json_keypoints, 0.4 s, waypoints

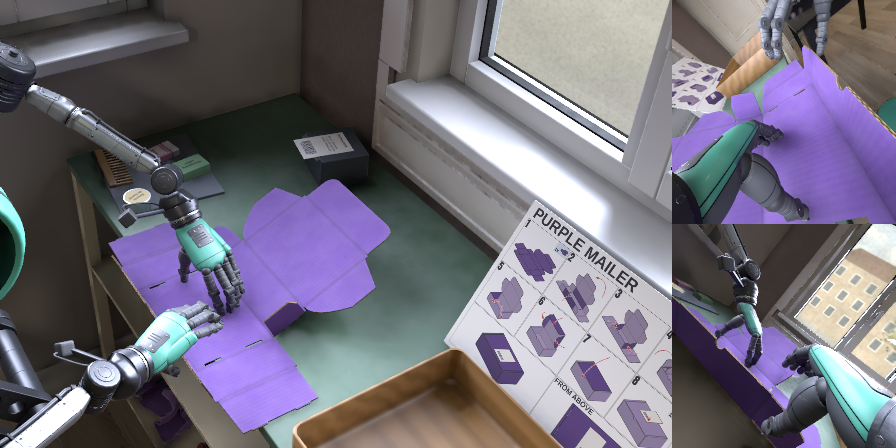R 363 -111 81, 58 23 -78, 72 31 62, 84, tips 15 -4 124, 21 93 125, 4 98 125, -12 98 122, -28 95 107. L 467 49 14, 1 -2 -100, -19 98 -3, 96, tips 15 12 122, 21 -106 124, 4 -109 125, -13 -107 122, -28 -104 102. Base. Camera -31 -1057 1141, 45 64 -62, 83 -55 5
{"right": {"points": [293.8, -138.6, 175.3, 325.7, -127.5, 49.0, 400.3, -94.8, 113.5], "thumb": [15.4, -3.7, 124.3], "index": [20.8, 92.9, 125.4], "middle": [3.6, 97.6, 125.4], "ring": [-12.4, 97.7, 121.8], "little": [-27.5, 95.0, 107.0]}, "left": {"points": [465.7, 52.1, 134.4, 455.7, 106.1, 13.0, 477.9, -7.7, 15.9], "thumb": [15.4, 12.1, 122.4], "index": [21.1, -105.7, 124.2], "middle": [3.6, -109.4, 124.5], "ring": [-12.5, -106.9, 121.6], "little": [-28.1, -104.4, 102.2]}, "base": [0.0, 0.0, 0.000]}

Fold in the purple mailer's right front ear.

{"right": {"points": [327.1, -172.4, 178.5, 360.8, -157.1, 56.3, 422.9, -125.3, 108.5], "thumb": [15.4, 8.2, 124.3], "index": [20.8, 86.9, 125.4], "middle": [3.6, 89.8, 125.3], "ring": [-12.4, 89.8, 121.8], "little": [-27.5, 92.0, 108.0]}, "left": {"points": [463.7, 54.1, 122.9, 452.2, 107.0, 2.7, 473.6, 0.0, 3.1], "thumb": [19.2, 8.1, 123.4], "middle": [4.5, -94.3, 127.5]}}
